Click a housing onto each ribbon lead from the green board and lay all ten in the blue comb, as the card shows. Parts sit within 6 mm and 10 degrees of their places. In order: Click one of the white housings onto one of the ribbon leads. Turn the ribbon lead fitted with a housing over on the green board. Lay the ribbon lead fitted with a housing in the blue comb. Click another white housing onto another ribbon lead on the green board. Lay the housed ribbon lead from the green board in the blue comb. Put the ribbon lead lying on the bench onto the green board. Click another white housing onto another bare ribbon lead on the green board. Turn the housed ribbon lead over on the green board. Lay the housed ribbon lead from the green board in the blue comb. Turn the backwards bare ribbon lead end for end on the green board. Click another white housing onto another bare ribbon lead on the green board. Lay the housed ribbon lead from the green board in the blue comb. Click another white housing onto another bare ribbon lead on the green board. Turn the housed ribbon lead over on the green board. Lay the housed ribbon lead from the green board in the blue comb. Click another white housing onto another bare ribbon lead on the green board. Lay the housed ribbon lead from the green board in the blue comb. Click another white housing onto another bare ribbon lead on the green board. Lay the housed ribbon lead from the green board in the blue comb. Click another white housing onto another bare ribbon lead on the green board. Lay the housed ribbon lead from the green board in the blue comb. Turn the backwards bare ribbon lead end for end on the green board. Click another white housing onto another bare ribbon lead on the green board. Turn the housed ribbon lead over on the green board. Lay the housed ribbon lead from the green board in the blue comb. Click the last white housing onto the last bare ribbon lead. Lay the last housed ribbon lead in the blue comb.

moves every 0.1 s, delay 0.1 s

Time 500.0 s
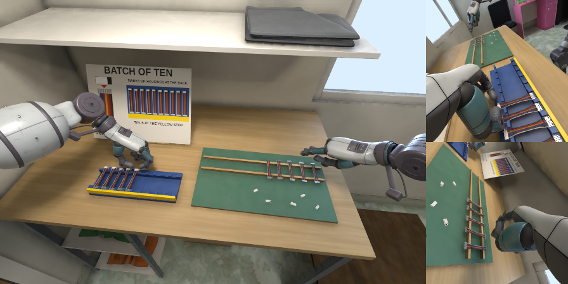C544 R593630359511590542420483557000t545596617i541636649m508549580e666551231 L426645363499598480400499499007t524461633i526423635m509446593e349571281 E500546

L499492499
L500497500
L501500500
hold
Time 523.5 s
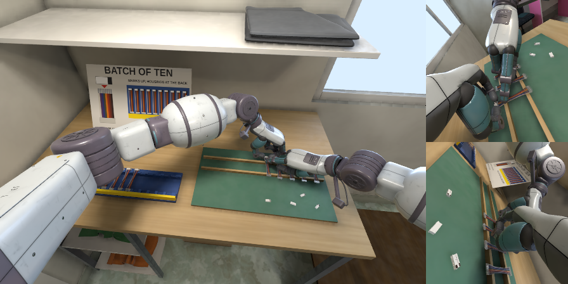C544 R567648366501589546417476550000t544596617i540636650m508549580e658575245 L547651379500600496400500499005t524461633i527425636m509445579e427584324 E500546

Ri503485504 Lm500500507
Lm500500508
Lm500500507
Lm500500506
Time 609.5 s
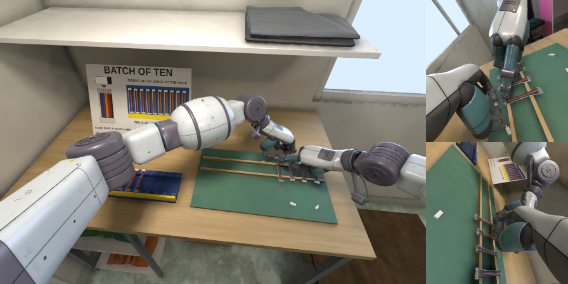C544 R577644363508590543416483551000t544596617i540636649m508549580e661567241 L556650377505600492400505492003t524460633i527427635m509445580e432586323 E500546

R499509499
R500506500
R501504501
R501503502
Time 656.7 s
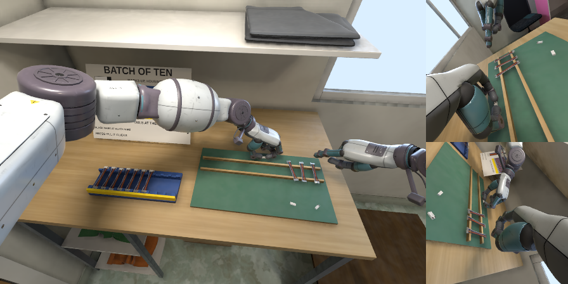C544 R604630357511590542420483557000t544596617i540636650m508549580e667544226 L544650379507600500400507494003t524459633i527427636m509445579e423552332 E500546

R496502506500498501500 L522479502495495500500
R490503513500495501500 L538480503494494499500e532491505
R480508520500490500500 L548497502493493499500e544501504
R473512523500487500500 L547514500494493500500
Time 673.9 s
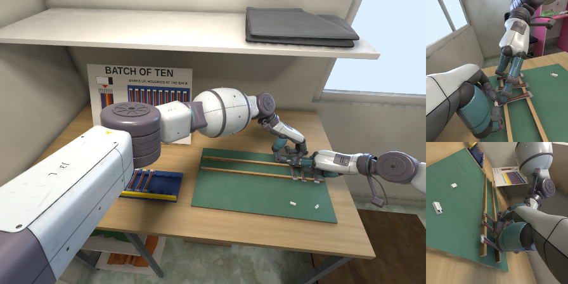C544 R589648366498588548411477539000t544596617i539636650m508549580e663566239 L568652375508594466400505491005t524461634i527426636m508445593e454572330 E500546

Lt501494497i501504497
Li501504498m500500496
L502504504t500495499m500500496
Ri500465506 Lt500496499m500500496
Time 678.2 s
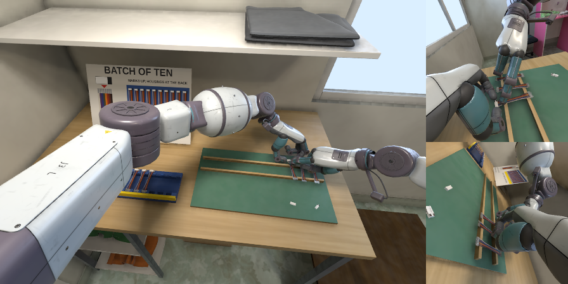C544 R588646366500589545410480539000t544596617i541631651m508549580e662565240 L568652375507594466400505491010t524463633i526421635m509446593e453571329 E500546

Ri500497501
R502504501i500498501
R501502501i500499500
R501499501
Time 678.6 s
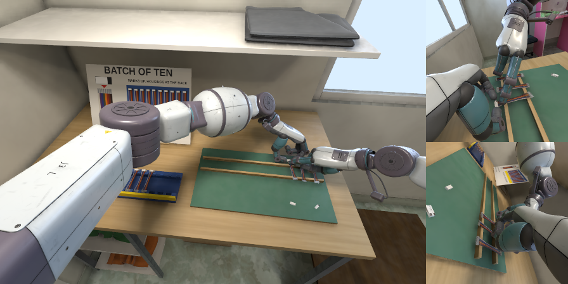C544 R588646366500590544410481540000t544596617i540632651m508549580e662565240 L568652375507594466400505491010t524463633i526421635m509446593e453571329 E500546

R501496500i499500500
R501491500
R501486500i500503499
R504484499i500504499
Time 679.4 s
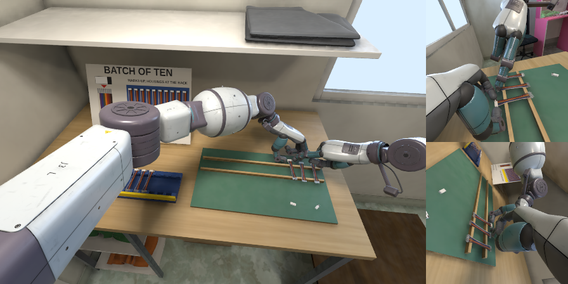C544 R597636364505590544412483544000t544596617i540636650m508549580e665556234 L568652375507594466400505491010t524463633i526421635m509446593e453571329 E500546

R519493494
hold
hold
hold
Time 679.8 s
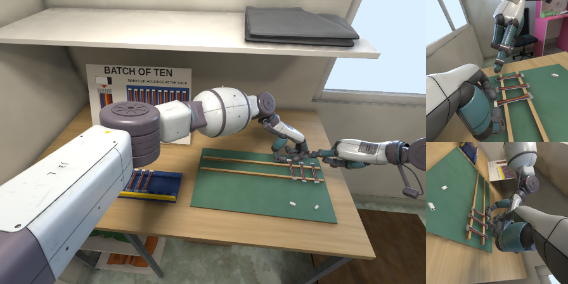C544 R602634362505590544413483546000t544596617i540636650m508549580e666552231 L568652375507594466400505491010t524463633i526421635m509446593e453571329 E500546

hold
hold
R500501498
R500501499
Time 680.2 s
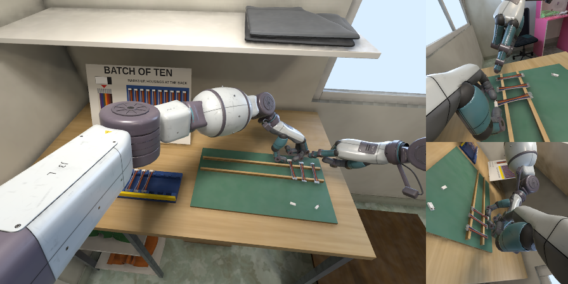C544 R602634362505590544413483546000t544596617i540636650m508549580e666552232 L568652375507594466400505491010t524463633i526421635m509446593e453571329 E500546

hold
hold
hold
R523495493500503500500 L501499500501502500500
R546491486500507500500 L501499500502504500500
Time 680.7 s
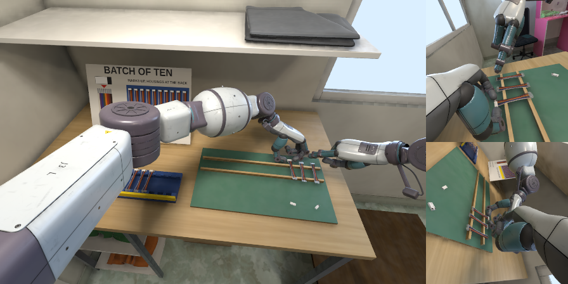C544 R605634361506590543414483547000t544596617i540636650m508549580e666550230 L568652374507594466400505492010t524463633i526421635m509446593e453571329 E500546

R559489482500508500500 L502498500503505500500
R554493481500507501500 L502498499502504500500
R542496487500506501500
R527498492499504500500 L500500501500501500500
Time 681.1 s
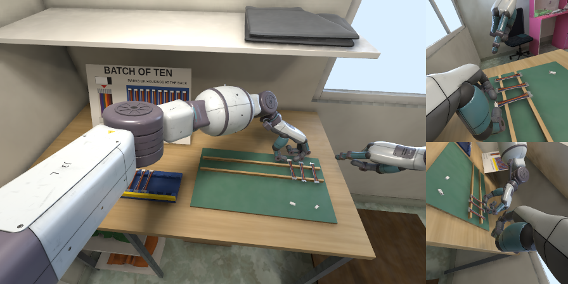C544 R626630355510590543419482556000t544596617i540636650m508549580e668536221 L568651375505595468400505498010t524463633i526421635m509446593e455571329 E500546

R512501496
R505500499
hold
hold
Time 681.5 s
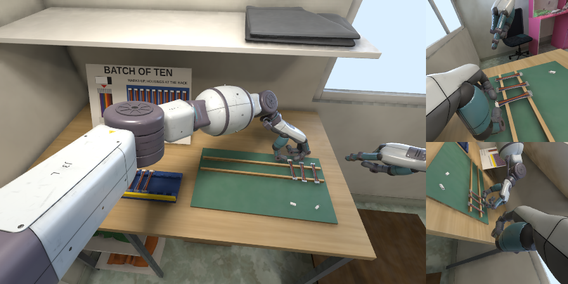C544 R630630354510590542420483557000t544596617i540636650m508549580e668534220 L568651375505595468400505498010t524463633i526421635m509446593e455571329 E500546

hold
hold
L500499499
R499500500 L499498499
R499500500
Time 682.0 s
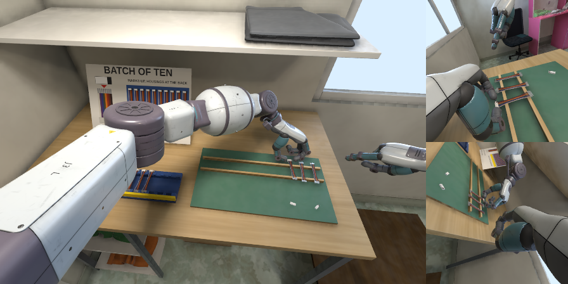C544 R630630354511590542420483557000t544596617i540636650m508549580e668534220 L568651375505595468400505498010t524463633i526421635m509446593e455570329 E500546

hold
hold
L501501500i500501500
L501502501500499500500t500496500i501504500
L501502501t500495500i501505500
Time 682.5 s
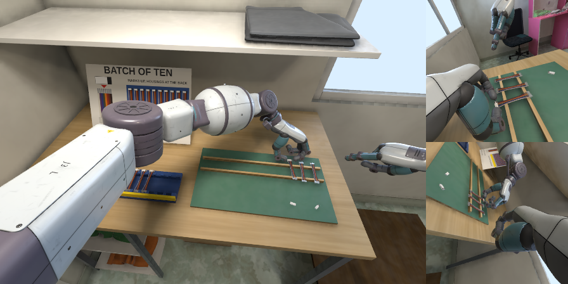C544 R629630354511590542420483557000t544596617i540636650m508549580e668534220 L568651375505595468400505498009t524463633i526421635m509446593e455571329 E500546

Li501505500
Lt500497500i500505500
Li500505500
Lt500501499i500501499
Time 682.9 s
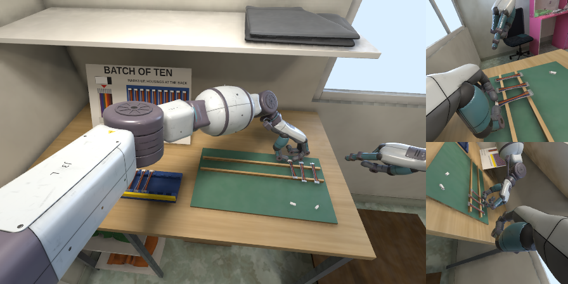C544 R629630354511590542420483557000t544596617i540636650m508549580e668534220 L568651375506595468400505497002t524459633i527427636m509446593e455571329 E500546

Lt500499498i500502498m500500498
Lt500496497i501504497m500501496
hold
Lt501494498i501505498m500500496
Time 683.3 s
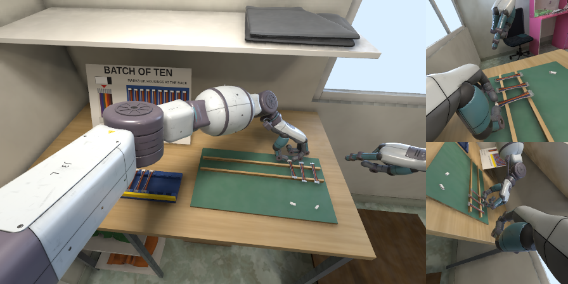C544 R629630354511590542420483557000t544596617i540636650m508549580e668534220 L568651375506595468400505497003t524460633i527427635m509446590e455571329 E500546

Lm500500496
L499499500m500500496
L497492499m500500496
L491484499
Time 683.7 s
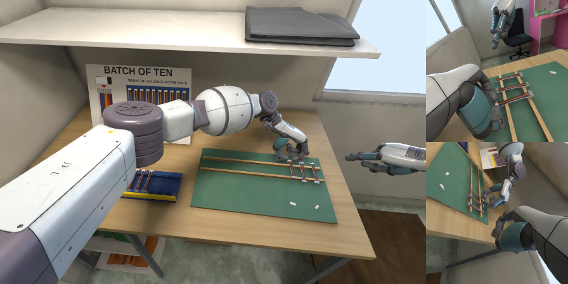C544 R629630354511590542420483557000t544596617i540636650m508549580e668534220 L568651375506595468400505497002t524459633i527427635m509446585e454570329 E500546

L474476497501500500500i501506497m500500496e465482508
L456474495e446477507
L443476493501501500500m500499497e435479503
R499500500 L437482492501501500500e434485498
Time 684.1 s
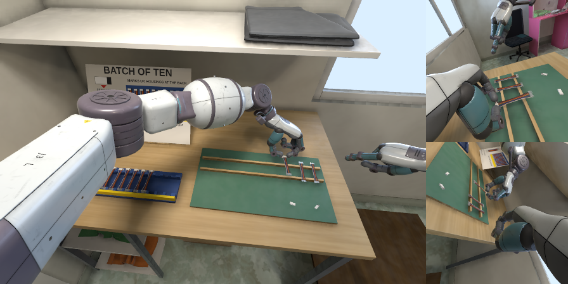C544 R629630354510590542420483557000t544596617i540636650m508549580e668535220 L556642373505595470400505497002t524459633i527427635m509446581e434562332 E500546

L435487492501502500500e434488493
L434488493501502500500m500499498e437489490
L434493492501502500500e439492486
L434494492e441493482
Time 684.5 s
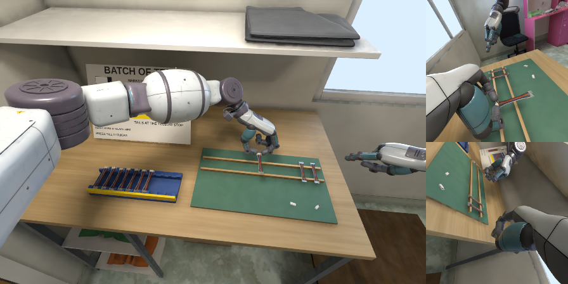C544 R629630354510590542420483557000t544596617i540636650m508549580e668535220 L530636370505596473400505500003t524460633i527427635m509445579e408557328 E500546

L434495492501501500500e444494480
L433497492501502500500e446495477
L433500491501502500500e449497475
L434500492e451497472
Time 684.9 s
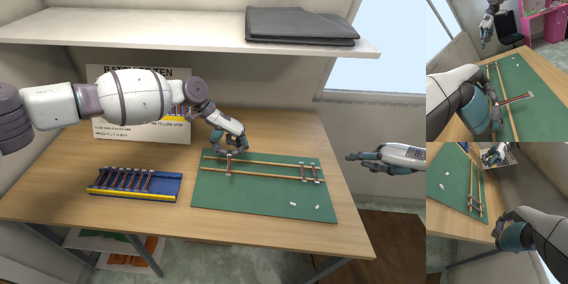C544 R629630354510590542420483557000t544596617i540636650m508549580e668534220 L503635367505597476400506501003t524460633i527427635m509444578e385555318 E500546

L434502492501501500500e454498471
L434503492501502500500e457498470
L433506492501502500500e459500468
L434508492501501501500e463498469
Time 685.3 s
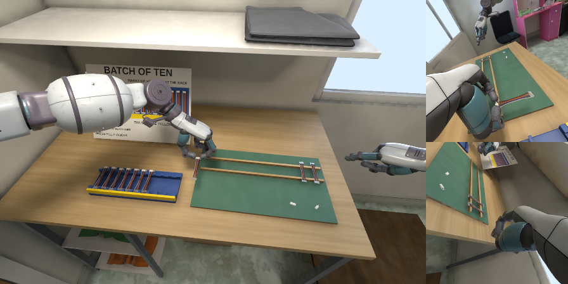C544 R629630354510590542420483557000t544596617i540636650m508549580e668535220 L476635364505597478400506503003t524460633i527427635m509444578e366554306 E500546

L437512492501501501500e467501469
L443514493e473504472
L459516495e483505481
L476515498e493503492
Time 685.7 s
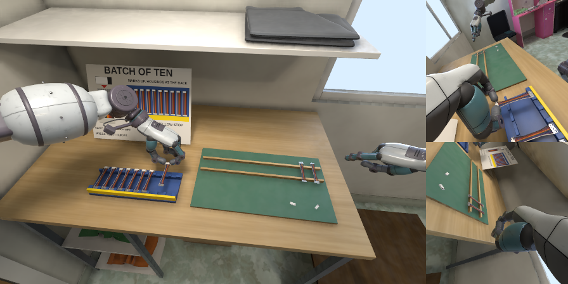C544 R629630354510590542420483557000t544596617i540636650m508549580e668535220 L451640361505598480400506504003t524460633i527427635m509444578e355556294 E500546

L491510499
hold
hold
hold
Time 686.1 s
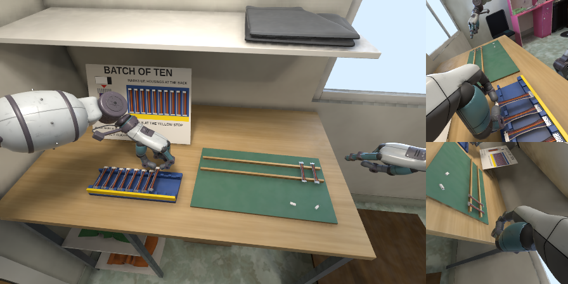C544 R629630354510590542420483557000t544596617i540636650m508549580e668535220 L447643360505598480400506504003t524460633i527427635m509444578e354556294 E500546

hold
L500502500499499501500
L500503501498498503500
L500506501498498505500
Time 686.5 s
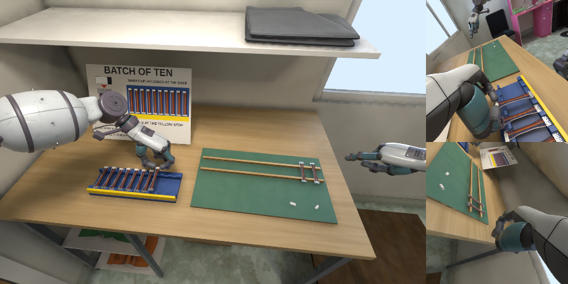C544 R629630354511590542420483557000t544596617i540636650m508549580e668535220 L447644360504598479400505503003t524460633i527427635m509444578e355556294 E500546

L500507501497497505500
L501508500498498504500
L501506500
hold
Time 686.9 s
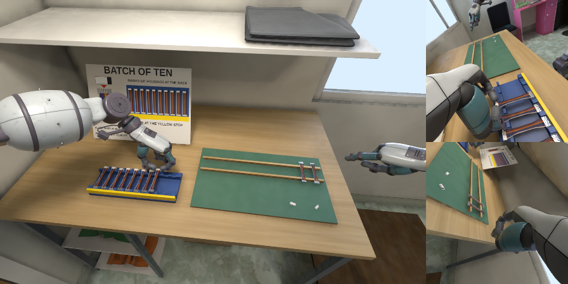C544 R629630354511590542420483557000t544596617i540636650m508549580e668535220 L447647360499597476400499500003t524460633i527427635m509444578e356556296 E500546

hold
hold
L500501500
L500502500499500500500
L500503500
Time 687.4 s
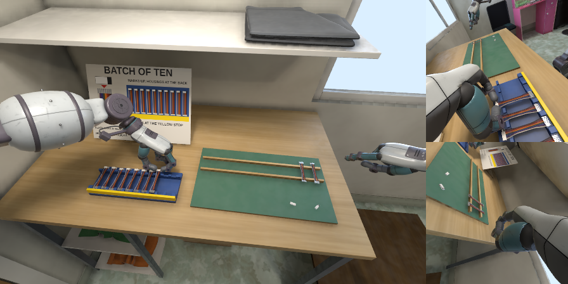C544 R629630354511590542420483557000t544596617i540636650m508549580e668535220 L447647360498597476400498500003t524460633i527427635m509444578e357556296 E500546

L500503500
hold
hold
hold
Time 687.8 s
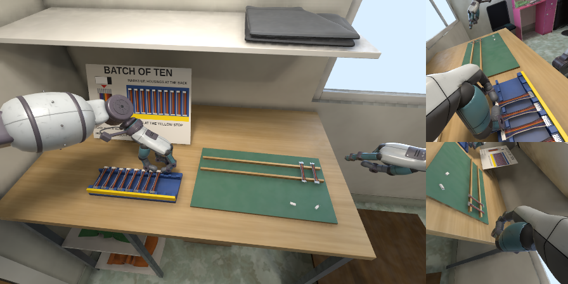C544 R629630354511590542420483557000t544596617i540636650m508549580e668535220 L447648360498597475400498501003t524460633i527427635m509444578e357557297 E500546

Lt500497499i500503499
Lt499500500i500501500
Lt500501500i500499500
hold
Lt501502500i500498500
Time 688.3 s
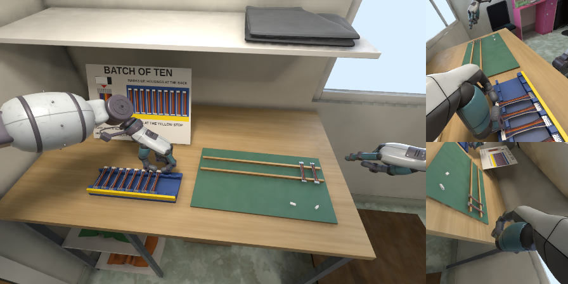C544 R629630354511590542420483557000t544596617i540636650m508549580e668535220 L447648360498597475400498500004t524460633i527427635m509444578e357557296 E500546

Lt500502500i499496500m500501506
Lt500501500m500501507
Lm500499509
Lt500499500i500499500m500500508
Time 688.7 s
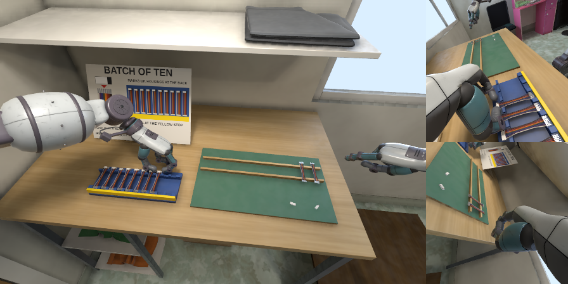C544 R629630354511590542420483557000t544596617i540636650m508549580e668535220 L447648360498597475400498500007t524462633i526423635m509445584e357557297 E500546

Lm500500507
L500499500m500501504
L500497500
L499495500m500500501
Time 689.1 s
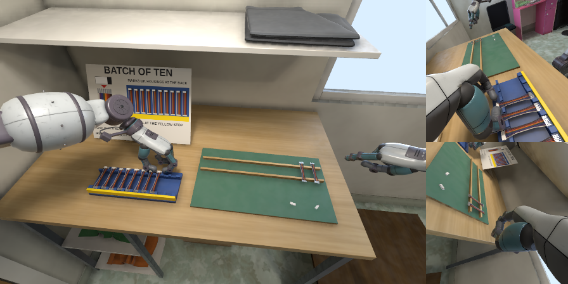C544 R629630354511590542420483557000t544596617i540636650m508549580e668535220 L447648360498597475400498500006t524461633i526423636m509446592e357556296 E500546

L499492500
L500489500
L501486500
L501489500
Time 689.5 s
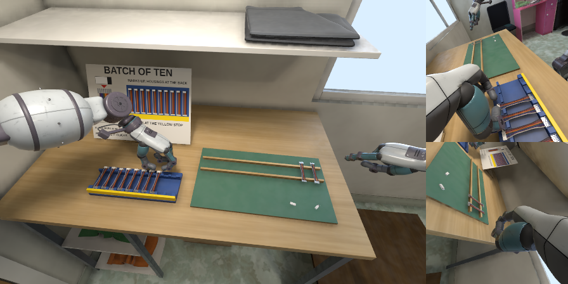C544 R629630354511590542420483557000t544596617i540636650m508549580e668535220 L447644360498597475400498500006t524461633i526423636m509445593e356555296 E500546

L500494500
hold
hold
hold
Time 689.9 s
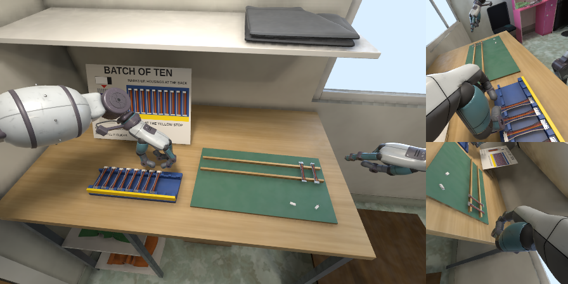C544 R629630354511590542420483557000t544596617i540636650m508549580e668535220 L447642360498597475400499500006t524461633i526423636m509445593e356554296 E500546

L507495500t500502500i500498500e502495503
L517490500501501500500e505493507
L535487500502501499500e512493514
L551489499503501499500e519498519
L562490500504502499500e526499524
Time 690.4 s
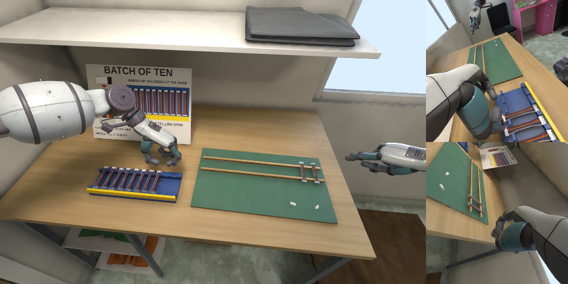C544 R629630354511590542420483557000t544596617i540636650m508549580e668534220 L457638360499597477400499501009t524463633i526421636m509445593e360552301 E500546

L566494500504502498500e531502527
L567497500504502498500e533501527
L566497499504501498500e536502527
L566497500504501498500e538501526
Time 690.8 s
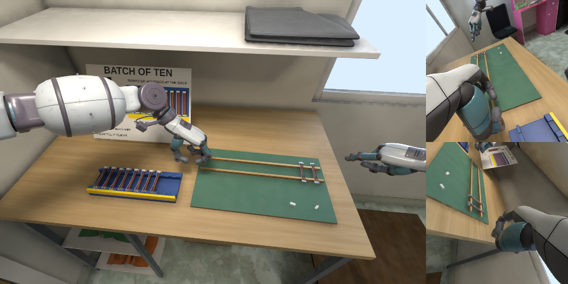C544 R629630354511590542420483557000t544596617i540636650m508549580e668535220 L484636361500598482400501504009t524463633i526421636m509445593e374552312 E500546

L567499500504501498500e541503526
L567501500504502498500e544503525
L567501500504502498500e546503523
L567501501504501498500e548502521
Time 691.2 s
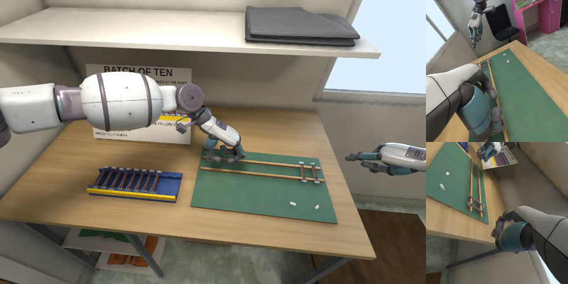C544 R629630354511590542420483557000t544596617i540636650m508549580e668534220 L511636360501599486400502507009t524463633i526421636m509445593e393553323 E500546

L567503500504501497500e550504519
L567505500505501497500e552505517
L566506500505501498500e554506515
L566508501505502498500e556507512
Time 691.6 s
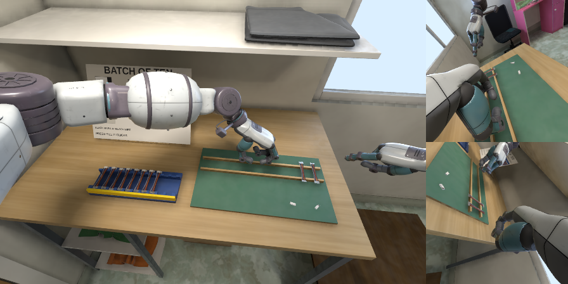C544 R629630354511590542420483557000t544596617i540636650m508549580e668535220 L539637361504600491400504509009t524463633i526421636m509445593e414555330 E500546

L566511500504502498500e557509509
L563514501504501498500e556511505
L557518500504501498500e552514501
L540519501504501498500
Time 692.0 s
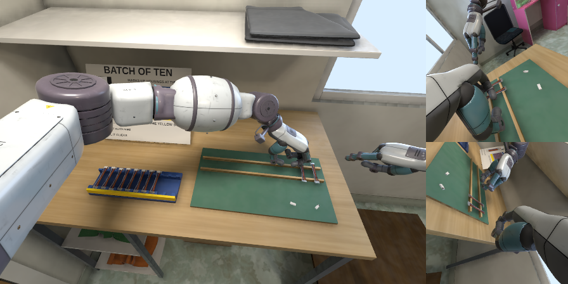C544 R629630354511590542420483557000t544596617i540636650m508549580e668534220 L565642361505600496401506512009t524463633i526421636m509445593e438559332 E500546

L522517500
L507512501
hold
hold
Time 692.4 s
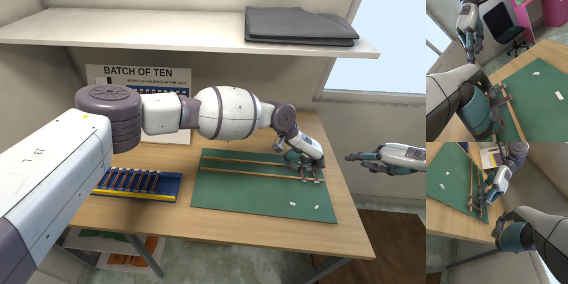C544 R629630354511590542420483557000t544596617i540636650m508549580e668535220 L574648361506600498401506513009t524463633i526421636m509445593e444563332 E500546

hold
L506505501501498498500
L511509502500497497500
L510513501500497498500
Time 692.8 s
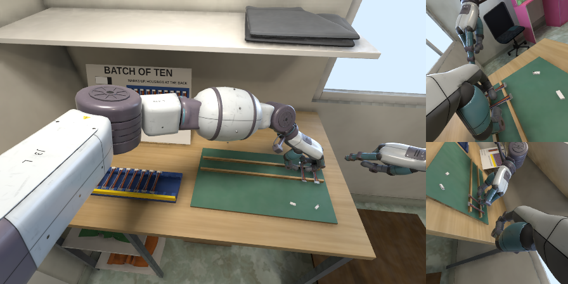C544 R629630354511590542420483557000t544596617i540636650m508549580e668535220 L575649362508600499401508511009t524463633i526421636m509445593e445565331 E500546

L505513501
L501511501
L500508500
hold
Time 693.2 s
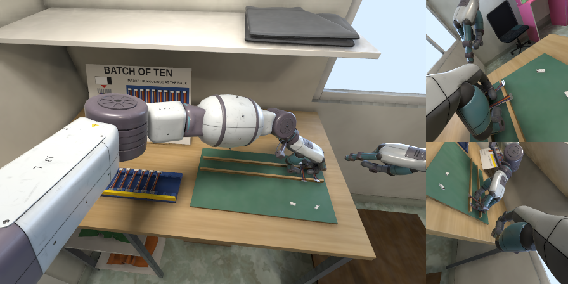C544 R629630354511590542420483557000t544596617i540636650m508549580e668535220 L577653362509600499401509509009t524463633i526421635m509445593e446568330 E500546

L500504500
hold
Lt500501501
Li499500500
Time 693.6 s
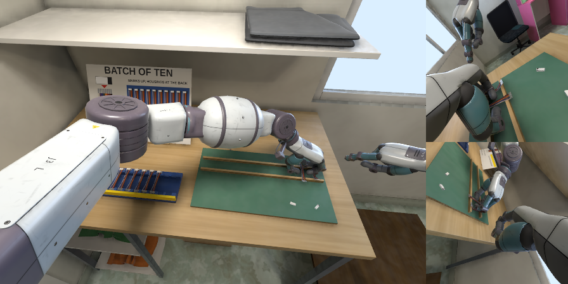C544 R629630354511590542420483557000t544596617i540636650m508549580e668535220 L577654362509600499401509509009t524462632i526421635m509445593e447568330 E500546

L500500500t500497501i500504500e500496501
L499494499t500496501i501505500e499492503
L499492499i501505500
Lt500497500i501505500
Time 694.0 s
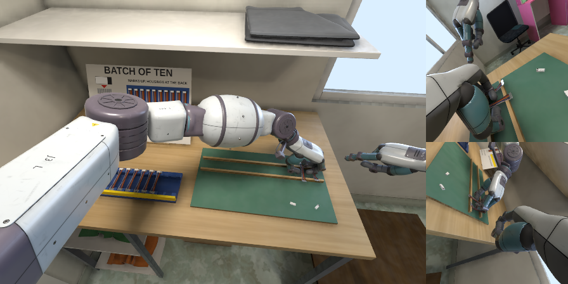C544 R629630354511590542420483557000t544596617i540636650m508549580e668535220 L577652362509600499401509509004t524460633i527425635m509445593e446566331 E500546

L500498500t500497500i500505500
Lt500497500i500505500
Lt500497500i501505500
Lt500496500i501505500
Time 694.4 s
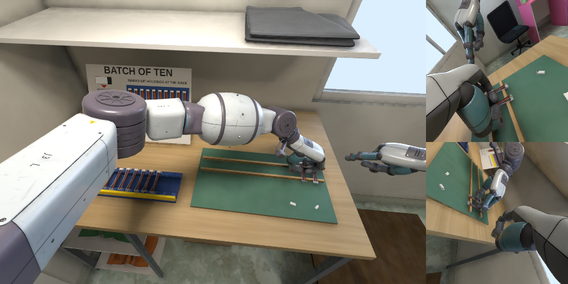C544 R629630354511590542420483557000t544596617i540636650m508549580e668535220 L577651362509600499401509509000t524456633i527431636m509445593e446566331 E500546

Lt500500499i500501499
Lt500499498i500501498m500500499
Lt500498498i500502498m500501496
hold
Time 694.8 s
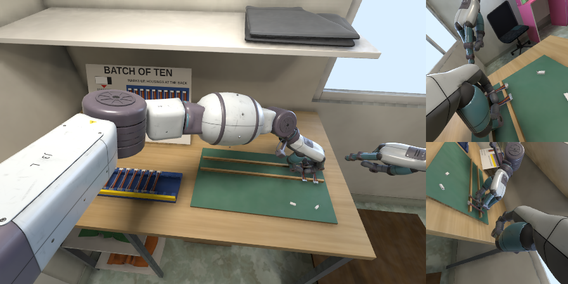C544 R629630354511590542420483557000t544596617i540636650m508549580e668535220 L577651362509600499401509509000t524455632i528432635m509445592e446566331 E500546

Lm500500496
Lm500500496
Lm500500496
Lm500500496
